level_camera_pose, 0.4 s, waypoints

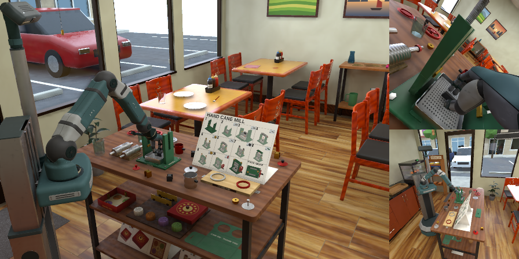R -223 824 1789, 1 100 4, 53 -4 85, 21, tips 15 29 124, 24 65 125, 7 65 125. Base. Camera 878, -1 36 93, 100 2 0
R444706697501600504553496585021t500500500i500500500m500500500 B500500500

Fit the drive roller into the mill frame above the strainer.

R443669698500600505553496585055t500483500i500517500m500517500
